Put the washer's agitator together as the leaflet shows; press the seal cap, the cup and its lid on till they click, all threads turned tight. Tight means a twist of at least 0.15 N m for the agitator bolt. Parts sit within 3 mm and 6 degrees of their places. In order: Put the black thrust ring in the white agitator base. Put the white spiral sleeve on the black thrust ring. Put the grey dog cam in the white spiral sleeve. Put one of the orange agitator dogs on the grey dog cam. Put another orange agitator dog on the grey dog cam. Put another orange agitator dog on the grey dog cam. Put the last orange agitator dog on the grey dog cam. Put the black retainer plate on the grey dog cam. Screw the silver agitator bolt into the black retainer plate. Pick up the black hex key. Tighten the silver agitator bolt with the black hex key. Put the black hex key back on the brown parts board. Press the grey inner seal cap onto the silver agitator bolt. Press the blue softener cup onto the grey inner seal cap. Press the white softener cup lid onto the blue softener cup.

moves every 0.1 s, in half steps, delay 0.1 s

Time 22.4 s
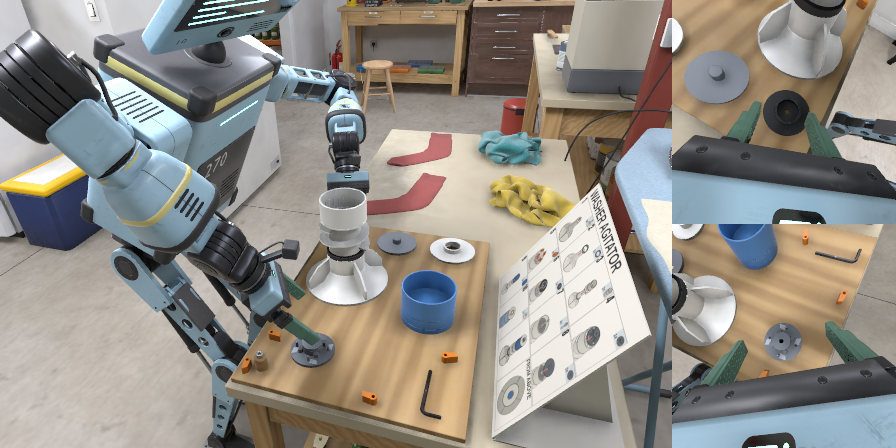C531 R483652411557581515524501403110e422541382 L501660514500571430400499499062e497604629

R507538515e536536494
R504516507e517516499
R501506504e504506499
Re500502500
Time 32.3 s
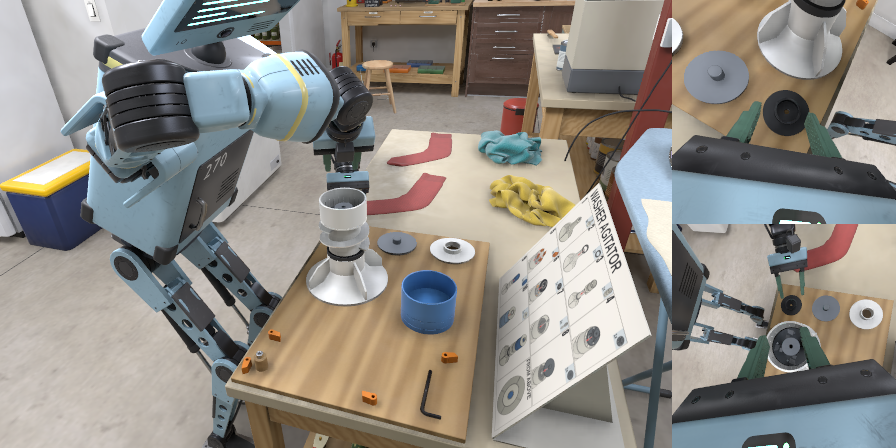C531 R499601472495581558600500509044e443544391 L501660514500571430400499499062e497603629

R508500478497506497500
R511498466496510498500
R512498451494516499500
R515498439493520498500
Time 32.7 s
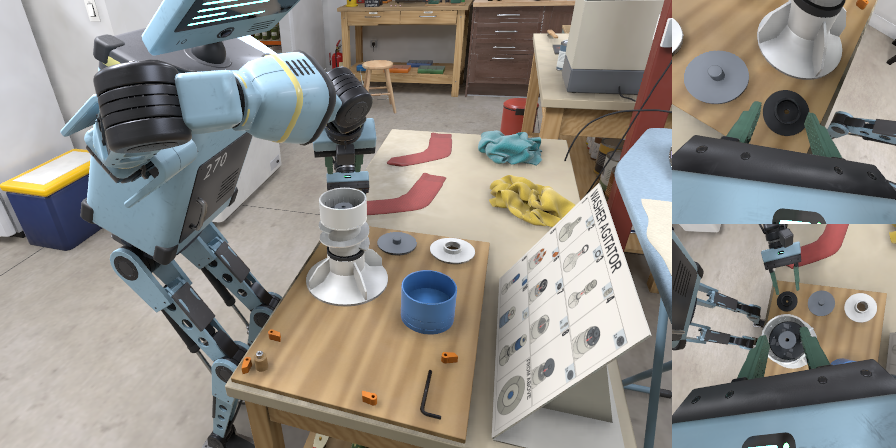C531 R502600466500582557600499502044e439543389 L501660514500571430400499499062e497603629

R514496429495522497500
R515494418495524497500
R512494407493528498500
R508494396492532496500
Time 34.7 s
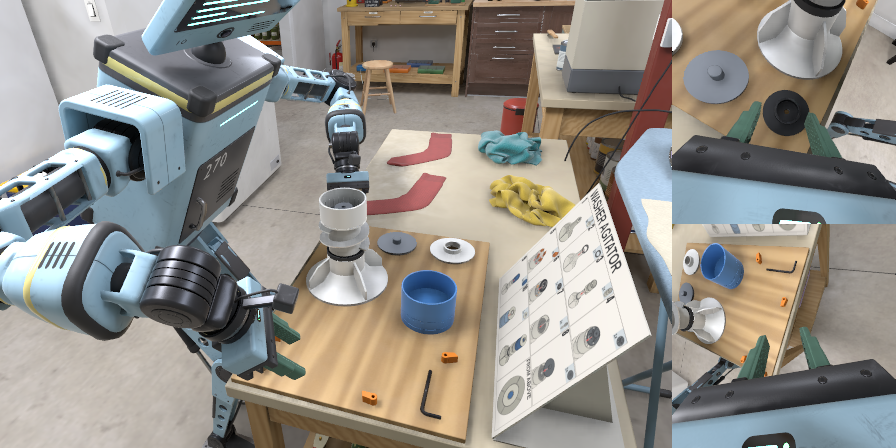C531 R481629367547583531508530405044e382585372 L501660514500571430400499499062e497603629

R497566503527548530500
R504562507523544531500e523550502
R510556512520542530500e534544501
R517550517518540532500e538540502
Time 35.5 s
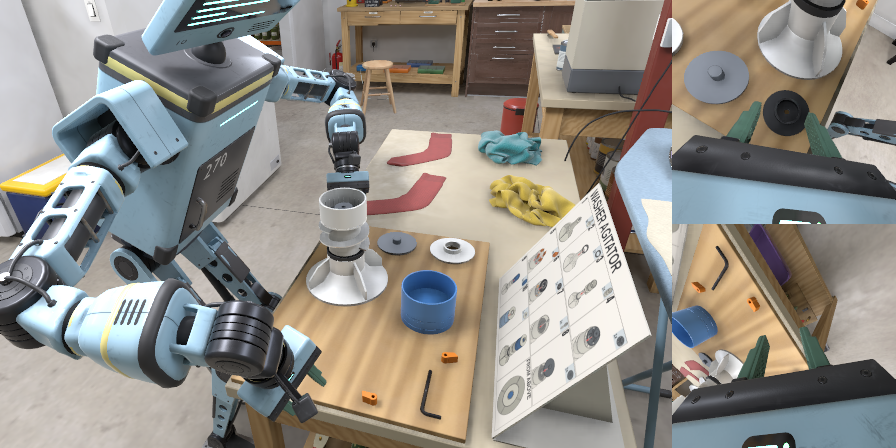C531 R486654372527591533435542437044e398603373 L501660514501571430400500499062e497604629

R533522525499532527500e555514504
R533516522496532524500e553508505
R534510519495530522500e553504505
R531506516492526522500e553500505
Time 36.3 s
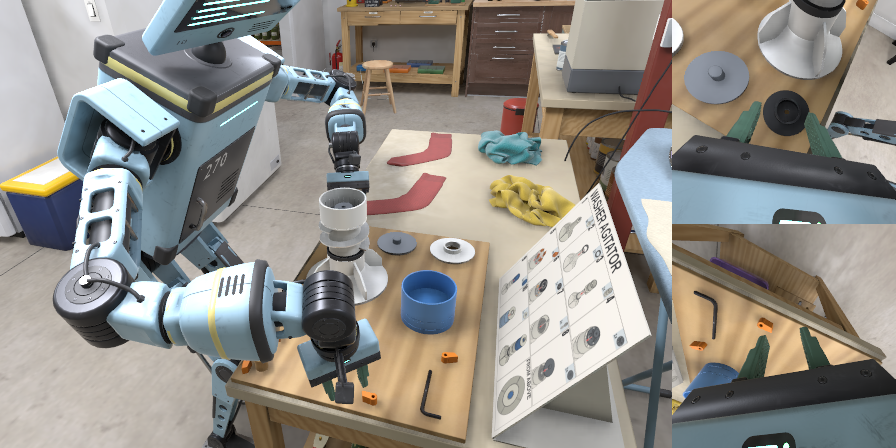C531 R500658381507598518405512472044e420604376 L501660514501571430400500499062e497604629

R524490504486520509500e535488505
R521488504488518507500e531488506
R517488502489516506500e528488506
R516490500488512504500e522488505
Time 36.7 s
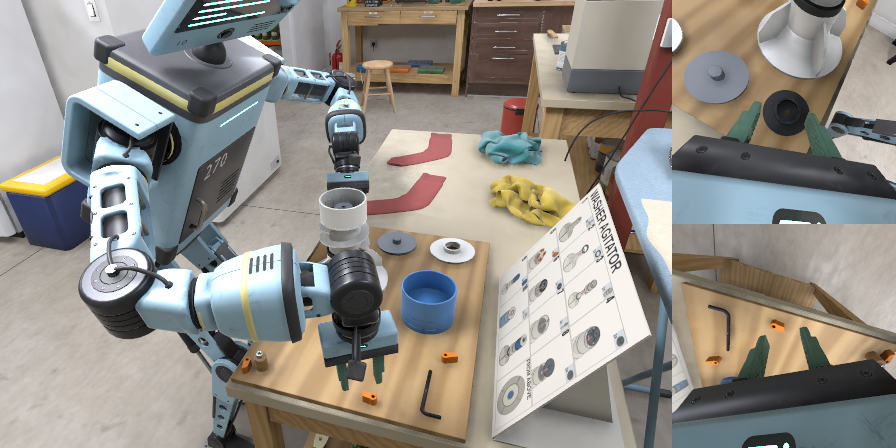C531 R505656382502600507401503486044e427601377 L501660514500571430400500499062e497604629

R513492500490510503500e519490505
R511492501494508502500e514492504
R507494499496506501500
hold
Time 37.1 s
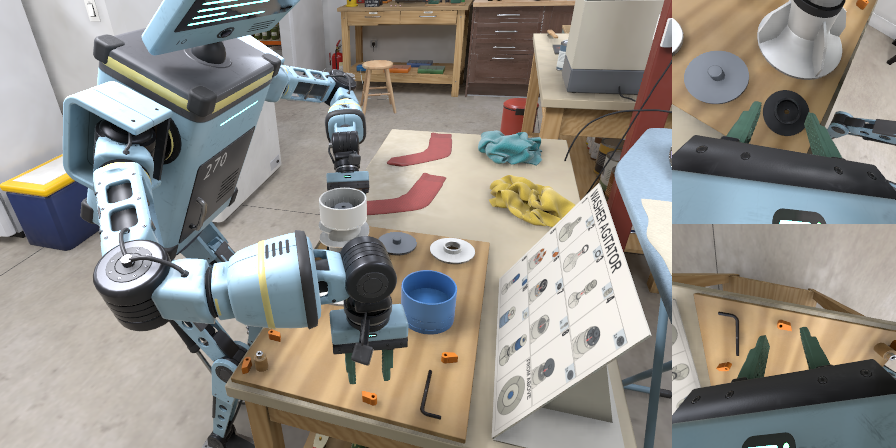C531 R508654382500600501400500493044e431600378 L501660514500571430400500499062e497603629

hold
R500516500500500500492
R500532500
R500534500
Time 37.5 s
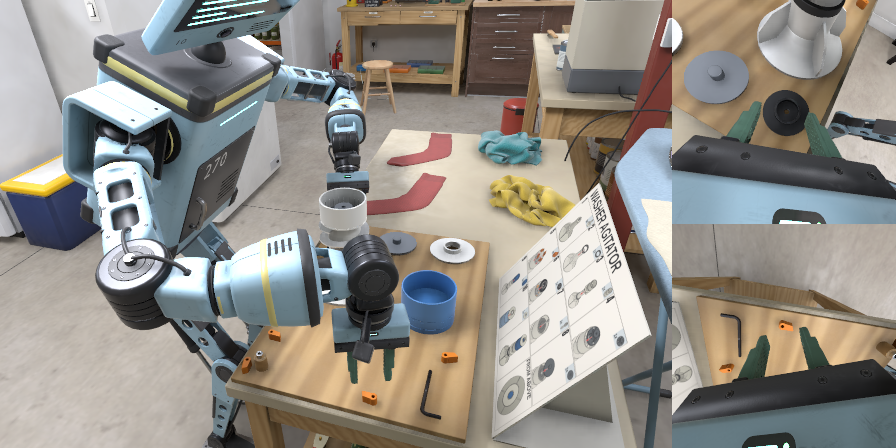C531 R508657382500600500400500494036e431601378 L501660514500571430400500499062e497604629

R502526499
R500516500
R500508500
hold
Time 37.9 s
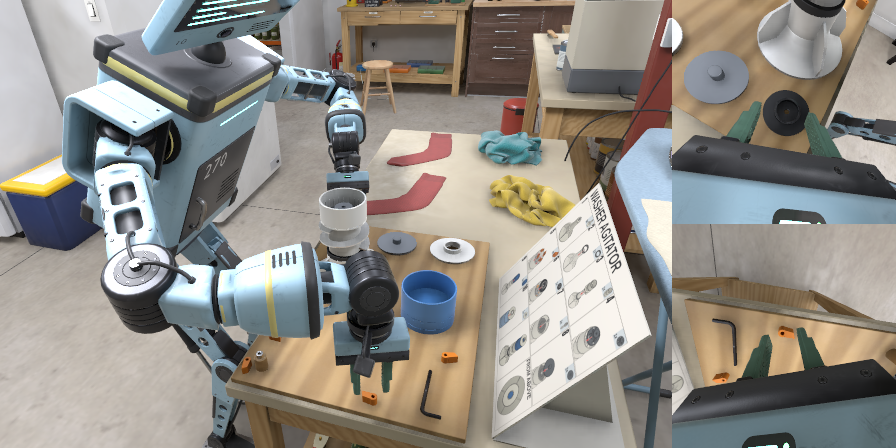C531 R508662382500600500400500494036e431603379 L501660514500571430400499499062e497604629

hold
hold
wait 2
R497518503
R497534505498502501500
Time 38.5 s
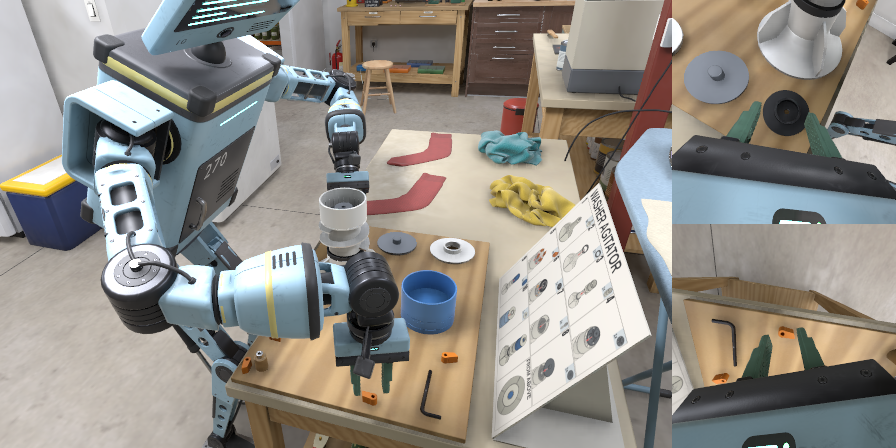C531 R508663382500600500400500494036e431603379 L501660514500571430400500499062e497603629

R498536504
R500526503499500498500
R498516501
hold
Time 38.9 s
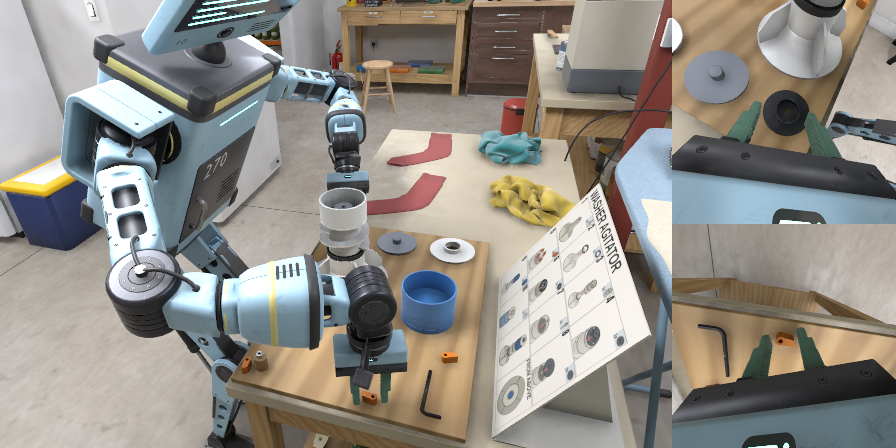C531 R507669382500600499400500494036e431606380 L501660514500571430400499499062e497604629

hold
hold
R500500500500500500487
hold
hold
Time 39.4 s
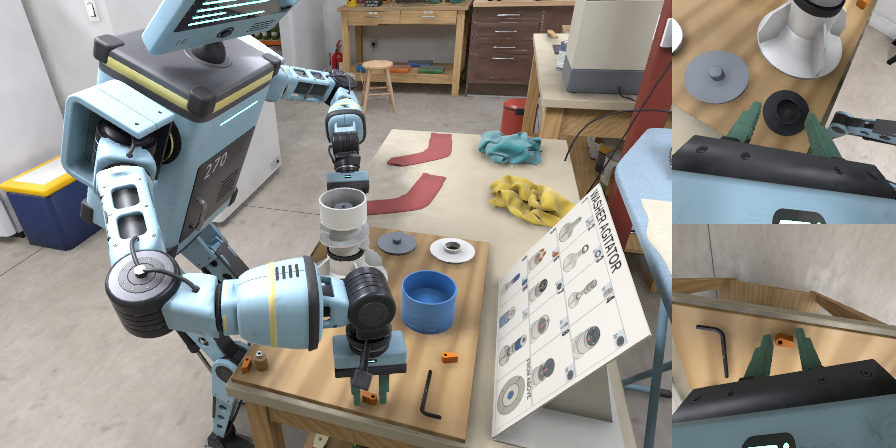C531 R507669382500600499400500494024e430606380 L501660514500571430400500499062e497604629

hold
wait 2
R499468508500494500495
R496432524500484500500
R492410550500470500500
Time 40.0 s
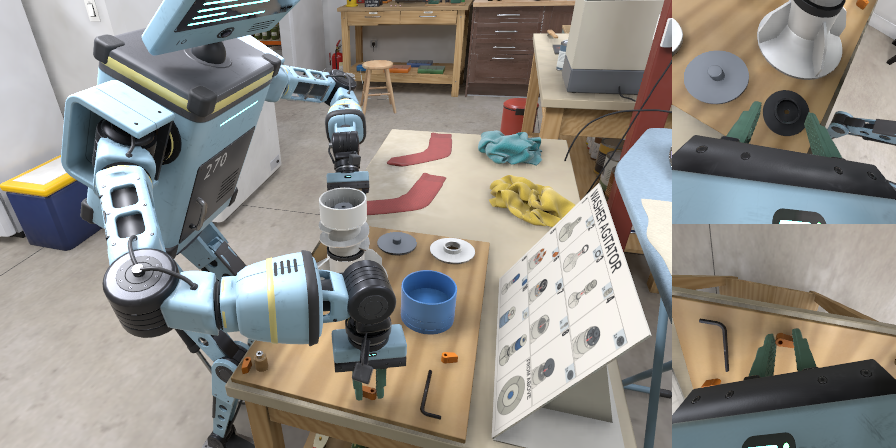C531 R507662385500600499401500489024e430603379 L501660514500571430400499499062e497603629

R488402574501458502500
R486398584501454502500
R484400588501452502500
R484402591501450502500e529464504
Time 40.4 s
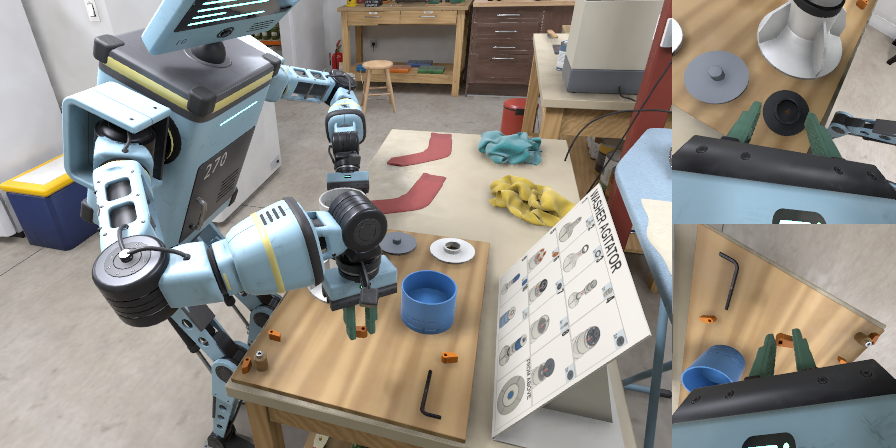C531 R504640402501600500410501456024e431596378 L501660514500571430400499499062e497604629

R485404595498450501500e536452506
R484410601498450501500e542432510
R484418606501448502500e543418514
R482426613503448503500e547418523
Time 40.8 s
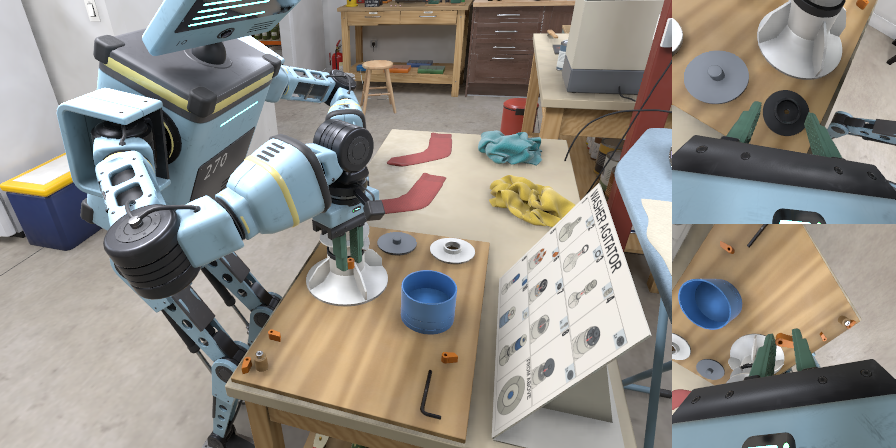C531 R500620424501600499434500425024e440582380 L501660514500571430400499499062e497604629

R480438617501448502500e553432534
R481452622501450502500e558442543
R480464625501452502500e564450553
R480476625501452502500e568468561
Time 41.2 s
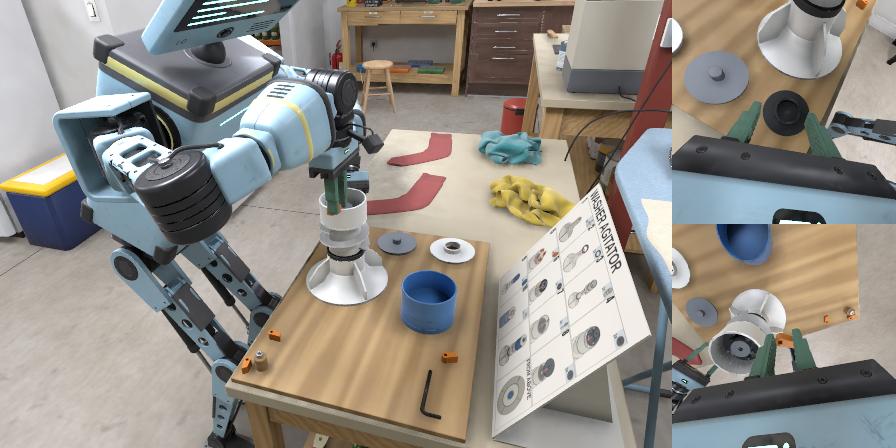C531 R495608455500600499471499404024e453569389 L501660514500571430400499499062e497604629

R482488613501452502500e563484562
R487510575500462500500e543500543
R495532535502474499500e520518518
R499528511503484500500e507516505
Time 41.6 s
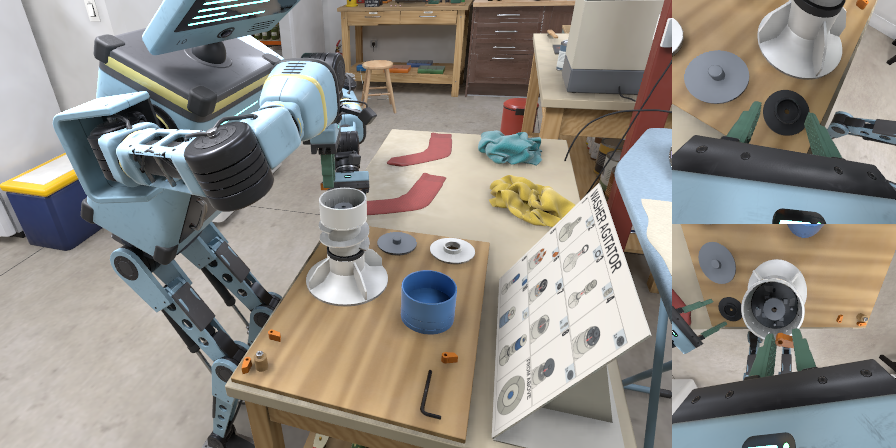C531 R493610469501600499495499400024e462568399 L501660515500571430400499499062e497604629

R500512503
R498504501500498500500
R500502500
hold
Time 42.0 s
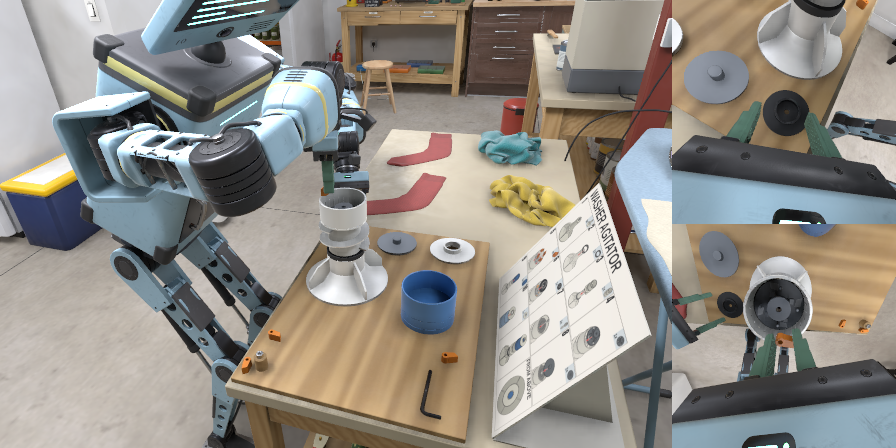C531 R493612469500600500499500400024e463569399 L501660514500571430400499499062e497603628

hold
R500500500
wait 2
R504506505500496500500
R505512509500494500500
R504516507500496500500
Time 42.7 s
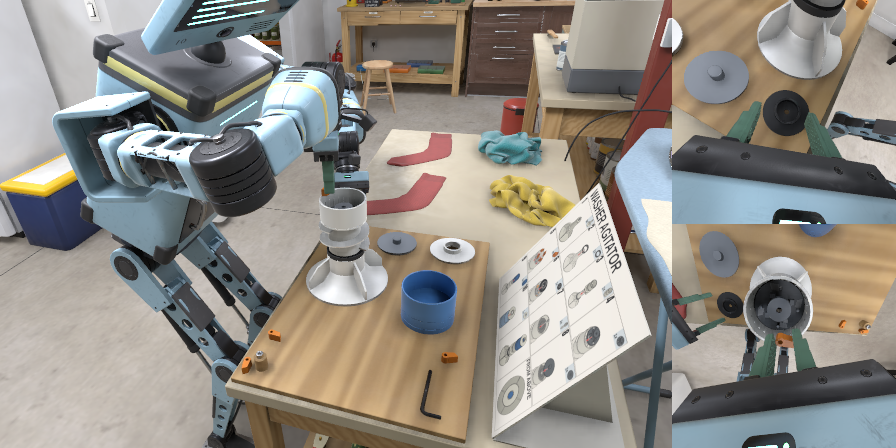C531 R493613470500600500501500400024e463570400 L501660514500571430400500499062e497603628

R503518503500498500500
R501522502
R501524502
R500518500
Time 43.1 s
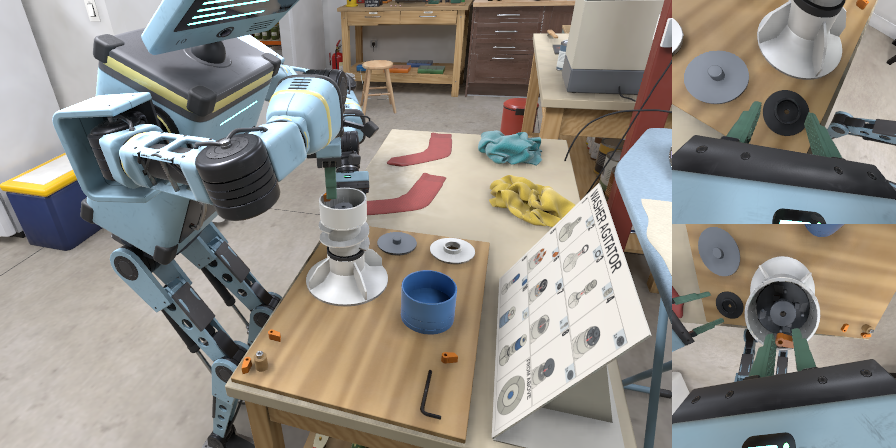C531 R493617471500600500502500400024e464573400 L501660514500571430400500499062e497603629

R500510500
hold
hold
hold
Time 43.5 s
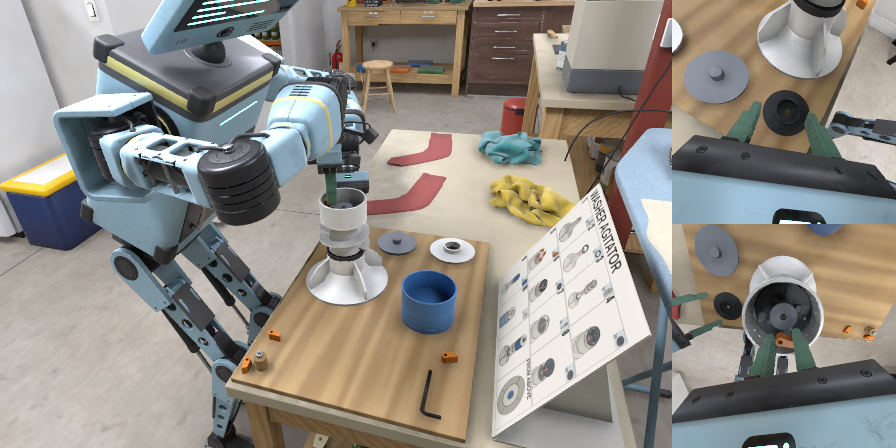C531 R494619471500600500502500400024e464573400 L501660514500571430400500499062e497603629

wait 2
R497502500500498500500
R496506501
R496510501501498502500
R498510501
R500510500
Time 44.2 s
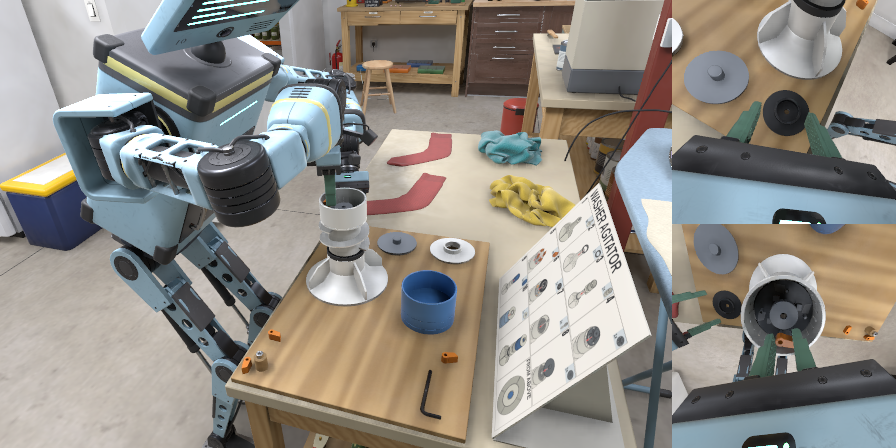C531 R493621471500600500503500400024e464575399 L501660514500571430400500499062e497603629

R500510500
R500510500
hold
hold
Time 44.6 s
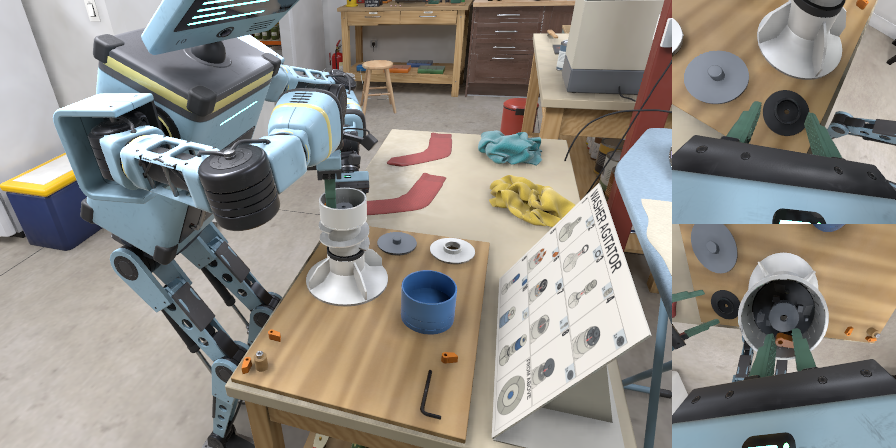C531 R493623471500600500503500400024e464576399 L501660514500571430400499499062e497603629

hold
R500500500500500500510
R500500500500500500503
hold
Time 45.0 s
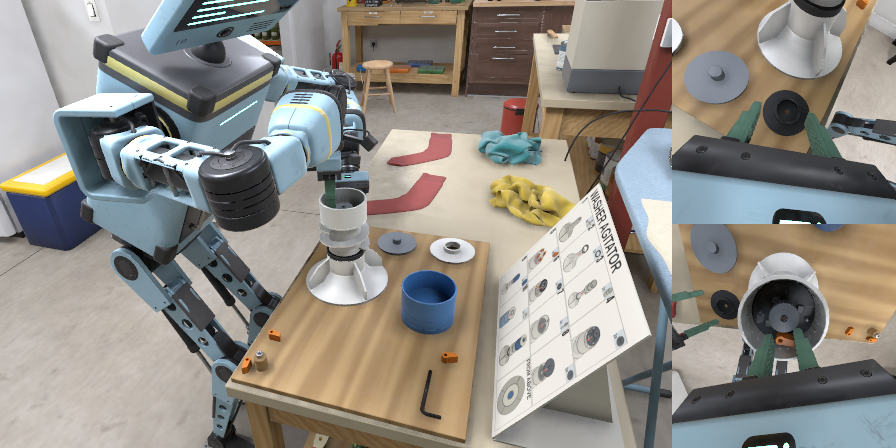C531 R493623471500600500503500400027e464576399 L501660514500571430400499499062e497603629

hold
R500488500500498500500
R502456499500496500500
R513436487500484500500
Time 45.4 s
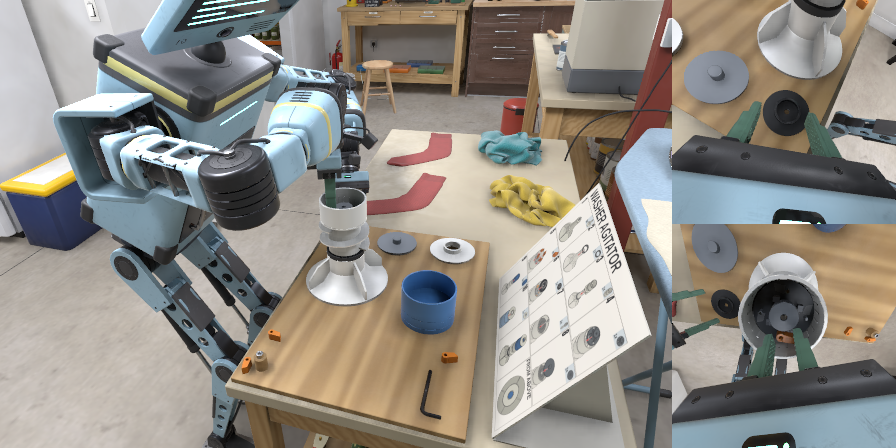C531 R493619471500600501505501400027e464574400 L501660514500571430400499499062e497603629

R535440458498456501500
R557458430498436501500
R572484411500432500500
R575510402500432500500
